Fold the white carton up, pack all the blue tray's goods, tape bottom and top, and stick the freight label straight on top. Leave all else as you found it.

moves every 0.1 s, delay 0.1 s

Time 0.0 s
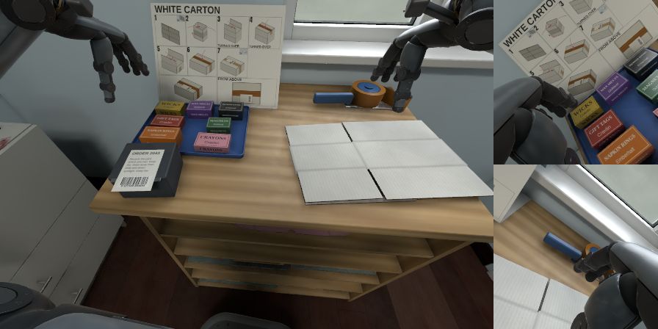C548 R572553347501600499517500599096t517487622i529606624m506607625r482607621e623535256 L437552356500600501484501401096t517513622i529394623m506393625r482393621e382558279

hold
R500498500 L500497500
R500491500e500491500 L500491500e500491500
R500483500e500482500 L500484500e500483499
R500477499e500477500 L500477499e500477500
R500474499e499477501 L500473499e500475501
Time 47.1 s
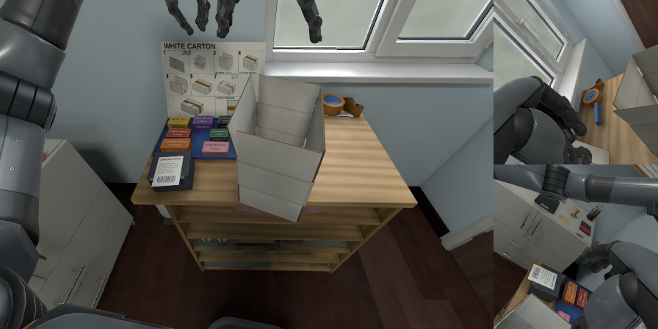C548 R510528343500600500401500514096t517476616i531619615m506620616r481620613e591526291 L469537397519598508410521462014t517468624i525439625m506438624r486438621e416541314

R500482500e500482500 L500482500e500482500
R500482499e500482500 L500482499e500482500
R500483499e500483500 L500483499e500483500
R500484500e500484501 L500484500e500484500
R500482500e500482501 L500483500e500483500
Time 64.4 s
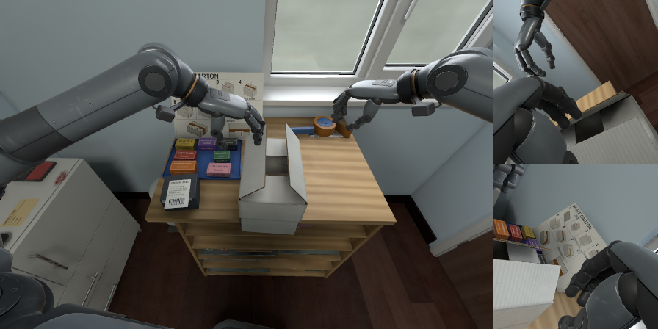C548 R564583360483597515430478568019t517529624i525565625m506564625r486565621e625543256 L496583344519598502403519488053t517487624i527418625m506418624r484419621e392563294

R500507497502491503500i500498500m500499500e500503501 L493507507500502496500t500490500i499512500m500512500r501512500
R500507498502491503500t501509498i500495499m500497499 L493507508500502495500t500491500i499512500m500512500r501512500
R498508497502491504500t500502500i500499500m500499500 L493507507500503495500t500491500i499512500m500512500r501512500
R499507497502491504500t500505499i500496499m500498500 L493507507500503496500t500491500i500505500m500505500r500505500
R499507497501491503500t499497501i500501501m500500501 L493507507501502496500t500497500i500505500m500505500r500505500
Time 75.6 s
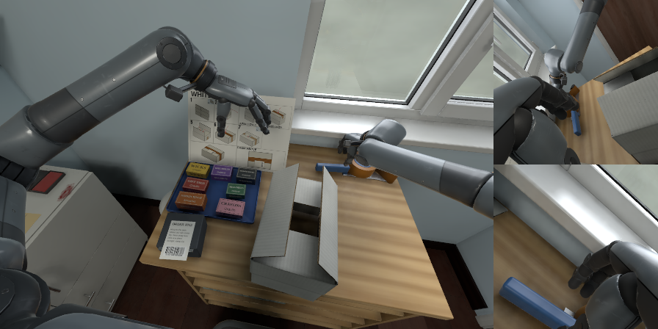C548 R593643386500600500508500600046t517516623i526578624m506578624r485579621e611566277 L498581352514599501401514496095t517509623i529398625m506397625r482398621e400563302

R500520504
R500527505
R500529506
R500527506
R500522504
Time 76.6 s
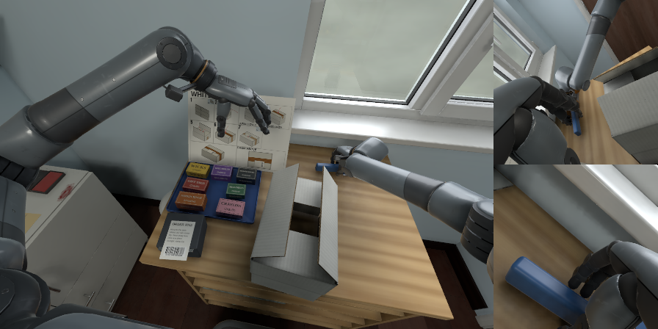C548 R593662390500600500508500600046t517516623i526578624m506578624r485579621e600577283 L498581352514599501401514496095t517509623i529398625m506397625r482398621e400563302

hold
Rt500502500i500498500m500497500r500497500
Rt500505500i500496500m500495500r500495500
Ri500495500m500495500r500495500
Rt500504500i500496500m500495500r500495500
Rt500504500i500496500m500495500r500494500
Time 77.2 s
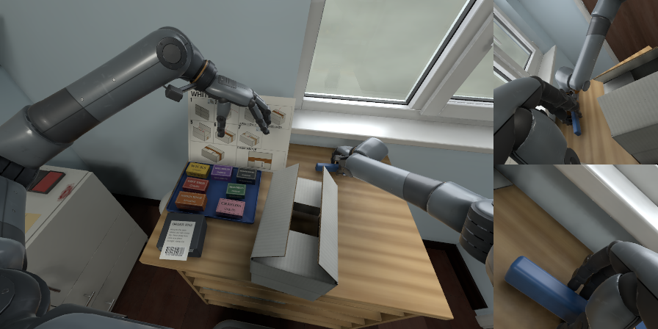C548 R593662390500600500508500600036t517520624i526573624m506573624r485573621e600577283 L498581352514599501401514496095t517509623i529398625m506397625r482398621e400563302

Ri500496500m500495500r501494500
Rt500504500i500496500m500495500r501494500
Rt500504500i500496500m500495500r501494500
Rt500504500i500496500m500495500r501494500
Rt500504500i500496500m500495500r501494500
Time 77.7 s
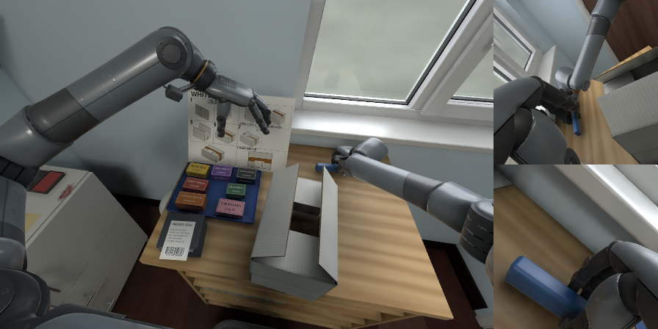C548 R593662390500600500508500600023t517526624i525567624m506564625r486563622e600577283 L498581352514599501401514496095t517509623i529398625m506397625r482398621e400563302

Rt500504500i500496500m500495500r500499500
Rt500499500i500496500m500495500r500500499
Rt500499500i500496500m500501500
Ri500496500m500501499
Ri500495500
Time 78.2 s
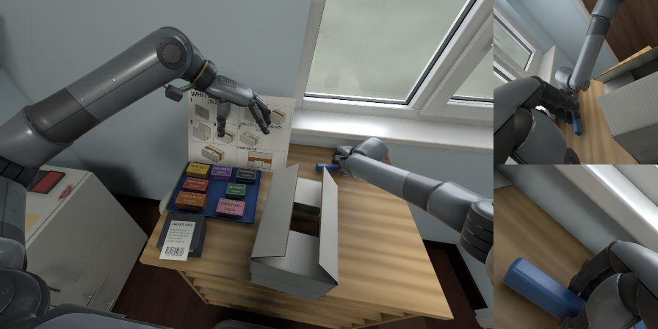C548 R593662390500600500508500600021t517525624i525562625m506563625r486563621e600577283 L498581352514599501401514496095t517509623i529398625m506397625r482398621e400563302

Rt501508498i500497499m500496499
Rt502522494i499491496m500492498r500498499
Rt503533487i499485493m500490496r500496499
Rt504535486i499482493m500490496
Rm500489496
Rr500496499
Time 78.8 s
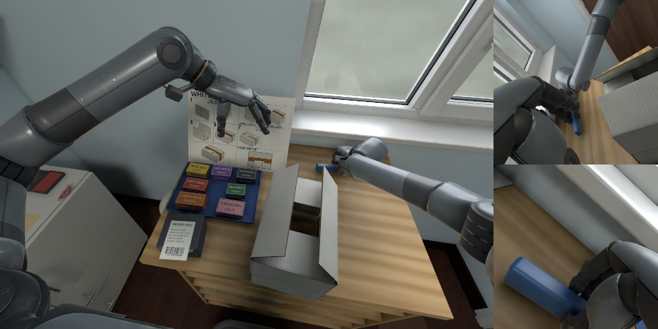C548 R593662390500600500508500600016t516529623i525561624m506561624r486562621e600578283 L498581352514599501401514496095t517509623i529398625m506397625r482398621e400563302

Rm500489495
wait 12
R501495497500500502500
R502490494500500505500
R503480489501500510500
R504472484501500514500e527479482
R506467482502500517500
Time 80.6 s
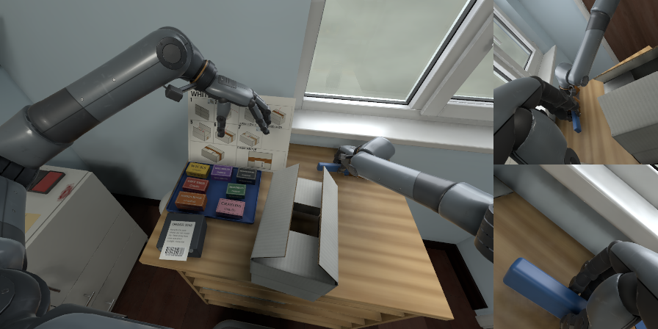C548 R594656386489599501507500600016t516529623i525561625m506562625r486563621e608572277 L498581352514599501401514496095t517509623i529398625m506397625r482398621e400563302

R506466483502500518500
R507467484501500518500
R508468486501500518500t505532487m500488494r500494498
R509470487502500519500
R510471487502500519500
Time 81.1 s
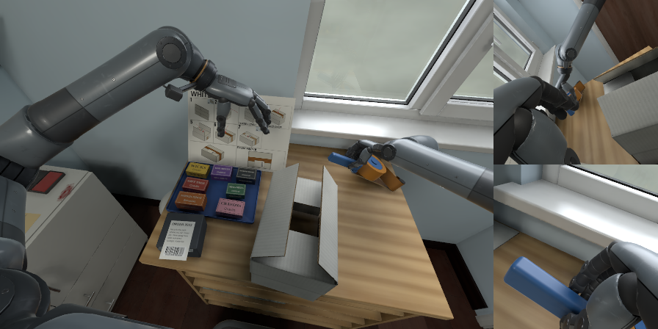C548 R597640378457590503508500600016t516529623i525561625m506562625r486563621e618566266 L498580352514599501401514496095t517509623i529398625m506397625r482398621e400563302

R512473487502500518500
R513474487502500518500
R513477488502500519500
R513479488501499519500
R514481488501499518500e500506495
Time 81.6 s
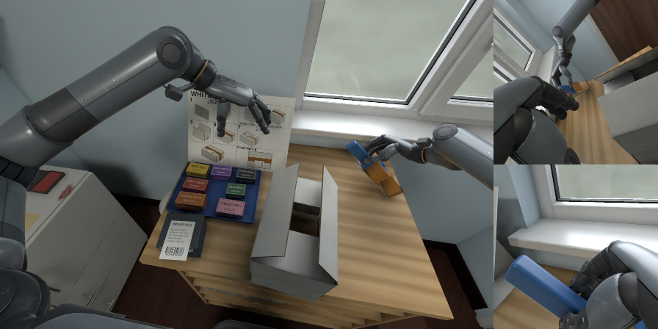C548 R603625370427568505508500600016t517529623i525561625m506561624r486562621e621570259 L498580352514599501401514496095t517509623i529398625m506397625r482398621e400563302

R514483489502500518500e499507496
R515485489502500518500e498509500
R515488488502500518500e496514501
R515488488502500518500e495515502
R516489488502500518500e493516504
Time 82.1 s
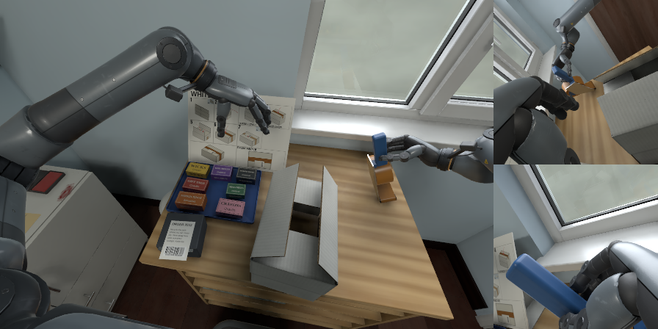C548 R609618365409542507508500600016t517529623i525561625m506561624r486561621e619576258 L498581352514599501401514496095t517509623i529398625m506397625r482398621e400563302

R515484489502499518500e491515504
R514478489502499518500e493511503
R513473489501500517500e497509499
R512473489501500515500e498509497
R509478492501499511500e497505498
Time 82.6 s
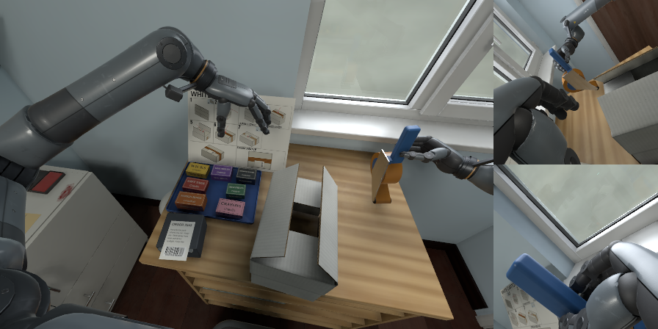C548 R617606359401510508508500600016t517529623i525561625m506561624r486561620e617582258 L498581352514599501401514496095t517509623i529398625m506397625r482398621e400563302

R505485495501500508500e499505500
R502492498
hold
hold
hold
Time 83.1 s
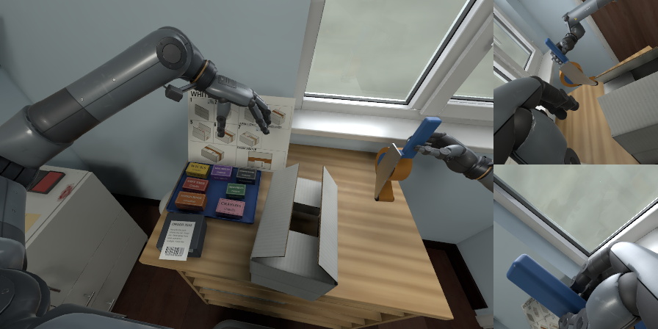C548 R619601358400500508508500600016t517529623i525561625m506561624r486560620e616583258 L498581352514599501401514496095t517509623i529398625m506397625r482398621e400563302

hold
hold
R498498499
hold
hold
hold
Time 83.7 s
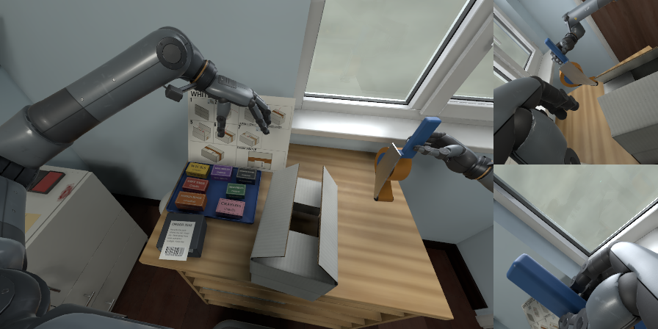C548 R619601358400500508508500600016t517529623i525561625m506561624r486560620e617583257 L498581352514599501401514496095t517509623i529398625m506397625r482398621e400563302

R500497499 L499498499
R500491499e500491502 L499492499e500492500
R499483499e500483502 L500484499e500484500
R499476499e500477501 L500477499e500478500
R499472499e501477499 L499473499e500476501
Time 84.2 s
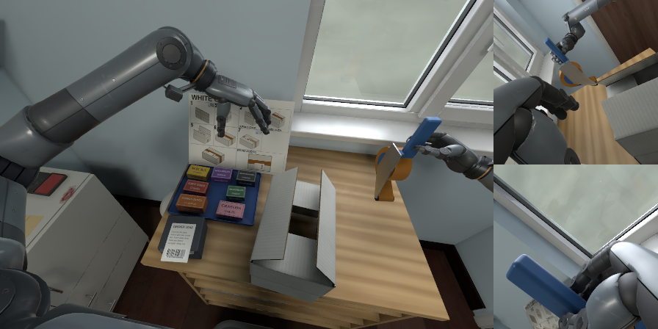C548 R619601358400500508508500600016t517529623i525561625m506561624r486560620e616583257 L498581352514599501401514496095t517509623i529398625m506397625r482398621e400563302

R499470499e502476498 L499471499e500475501
R499474499e501477499 L499475499e500477500
R500476499e500477501 L499477500e500477500
R500476500e500477501 L500478500e500477500
R499478500e499478502 L500480499e500478500
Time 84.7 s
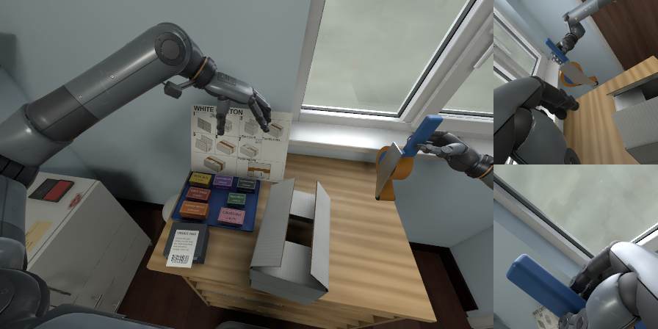C548 R619599358400500508508500600016t517529623i525561625m506561624r486560620e617583257 L498579352514599501401514496095t517509623i529398625m506397625r482398621e400562302

R499483499e498479504 L499484499e499480499
R499491499e499488503 L499491499
Rt502532487i498481492m500488495r500497499
hold
hold
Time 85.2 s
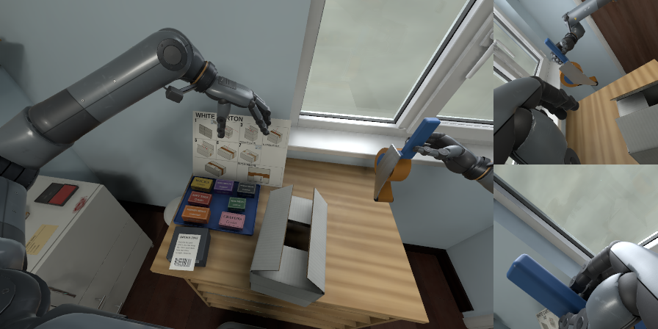C548 R619601358400500508508500600016t517529623i525561625m506561624r486560620e616583258 L498581352514599501401514496095t517509623i529398625m506397625r482398621e400563302

hold
hold
B495500497
B483500490
B468501482
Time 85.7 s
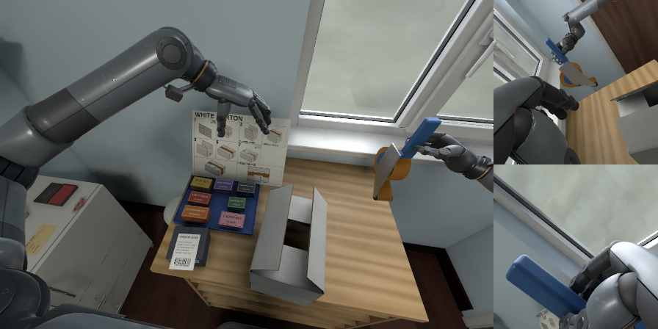C548 R618602357400500508508501600016t516529623i525561624m506561624r486561620e616583257 L498582352514599500401514496095t517509623i529398625m506397625r482398621e400563300

R500495492501500500500 B455501474
R501494488 L500495488 B447501470
B443502469
L498497492 B444502468
B450501473
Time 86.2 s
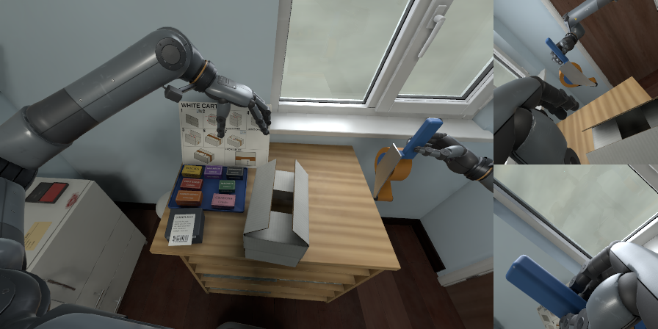C548 R619600358400500508508499600016t517529623i525561624m506561624r486561620e616584265 L498580353514599502401514496095t517509623i529398625m506397625r482398621e399563307

B460501481
B475500488
R499503508 L498503508 B490500495
hold
R499500503
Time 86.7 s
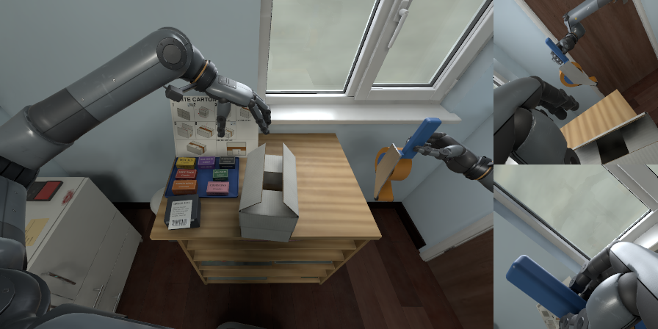C548 R619601358400500508508500600016t517529623i525561624m506561624r486561620e616583258 L498581352514599501401514496095t517509623i529398625m506397625r482398621e400563302

hold
hold
hold
L500499498
hold
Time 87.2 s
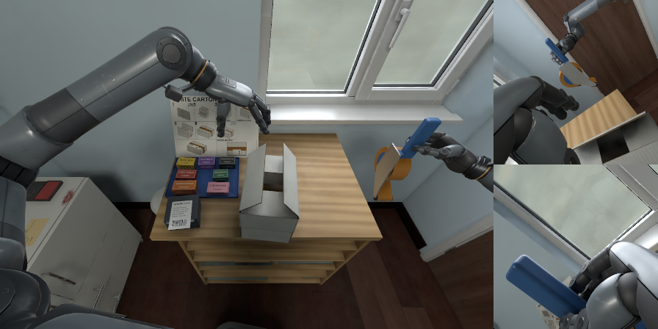C548 R619601358400500508508500600016t517529623i525561624m506561624r486561620e616583258 L498581352514599501401514496095t517509623i529398625m506397625r482398621e400563302

hold
hold
R493498504501500500500 L504506496500501501500t500499500i500501500m500501500r500501500
R484498511502500500500 L509515492500502502500
R471498523504501500500 L517528488500504503500
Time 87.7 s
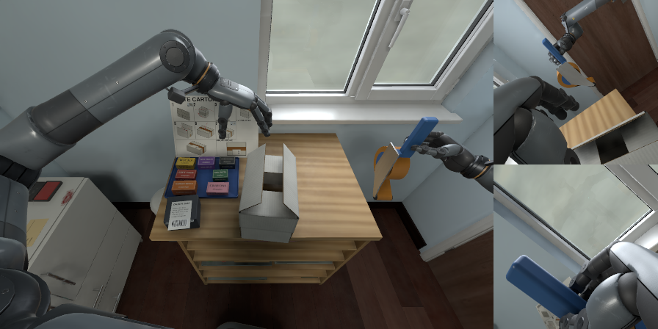C548 R615601360400500508508499600016t517529623i525561624m506561624r486561620e615584259 L500584351512599501401512497093t517508623i529399625m506398625r482398621e401564303

R461498533506501500500 L524540485500505504500
R455497539507501499500 L529547482500506505500
R452497541506501499500 L530549481501506505500
R451497540506501499500e478501528 L529548481501506504500
R452497538507502500500e475497531 L524545483501505504500
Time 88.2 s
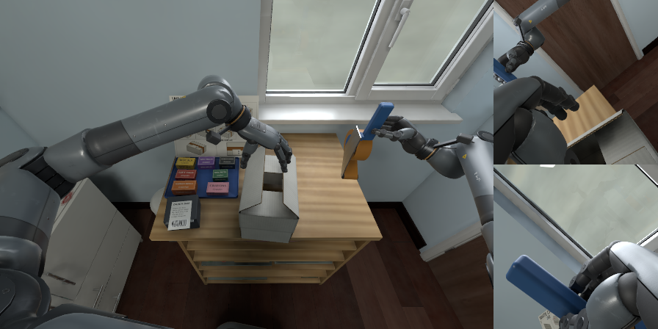C548 R591600380400500509509488599016t517529623i525561624m506561624r486561620e605587271 L515609342503600500400503508093t517508623i529399625m506398625r483398621e411574306

R453497539507502500500e469492536 L517540487501503503500
R454498538506502499500e466485540 L509534492500502501500
R467499525504501499500e475486528 L503522497500501500500
R482499511 L499510500
R492499504501501500500 L500504498
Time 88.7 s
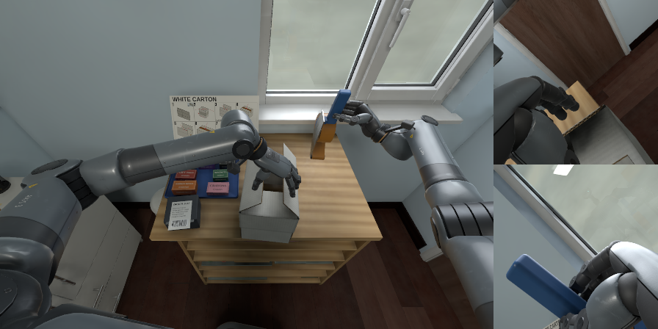C548 R573600396401500511510480597016t517529623i525561624m506561624r486560620e592582286 L521624338500600500401500511093t517508623i529399625m506398625r483398621e416580306

R494497503502501500500 L501502497
R493499503 L501502498
R493499505t504532487m500488493r500498500 L500503500
R492498506502500499500 L499504500
R488498505 L498504500
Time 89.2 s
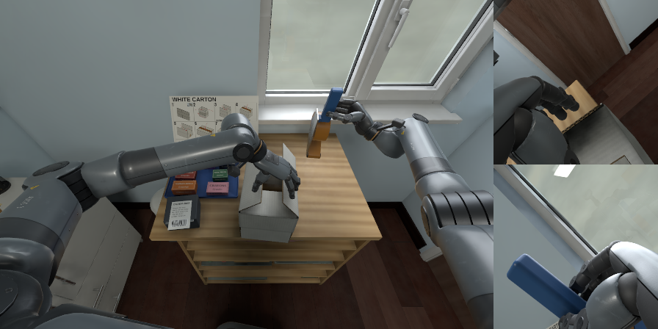C548 R568600399401500511511477597016t518528623i525561624m506560624r486560620e587577291 L520626339500600500401500511093t517508623i529399625m506398625r483398621e416581306

R486496504502499500500e485498508 L499504499
R489495503t502532487m500488495r500497499e482504507 L500504498
R488502504500501500500e481507506 L500504498t500494501i500504500m500504500r500504500
R477508506e479516503 L499506499t500488501i499510500m500510500r501510500
R465507507e476525498 L499507500t500487500i499511500m500511500r501512500
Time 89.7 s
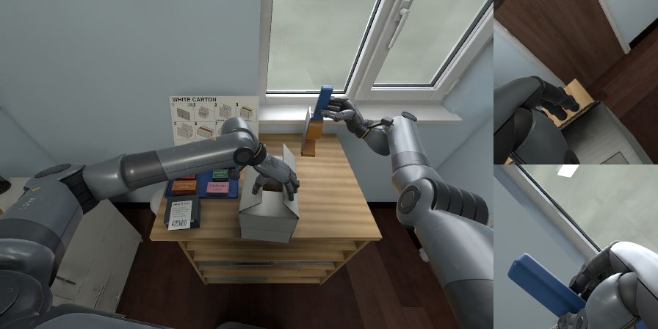C548 R560601402401500511511476597016t518528623i525561624m506560624r486559620e578580294 L520629339500600500401500511084t517503624i528403625m506402625r483403621e416582306

R459506504500500500500e473531492 L498507500t500501500i500498500m500512500r501512500
R459505501e474529491 L498506500t500496501i500502501m500499500r500502500
R460505500500500501500e475521490 L498506499m500497500r500499500
R461506500499500501500e477515493 L498507499t500491501i500506500m500497500r500499500
R462506500e479511494 L498507500t501495500m500502500r500502500
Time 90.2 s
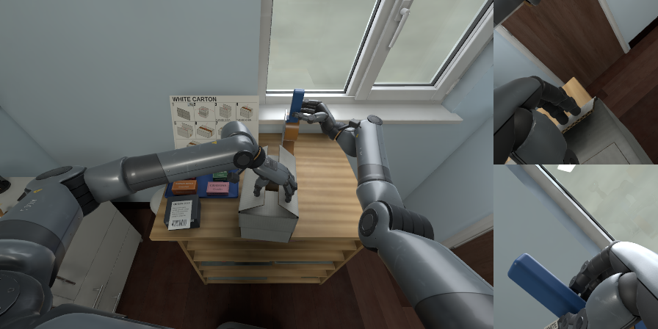C548 R538604404401500511511478597016t518528623i525561624m506560624r486559620e565593290 L520632339500600500401500511074t516497625i528407625m506406625r484410621e416583305

R467506500499500500500e483508495 L498507500r500502500
R477503500 L498507499
R487501500 L498508499t500498500i500503500m500502500r500501500
R494501499 L499509499t500498500i500503500r500502500
L499509499i500503500m500502500
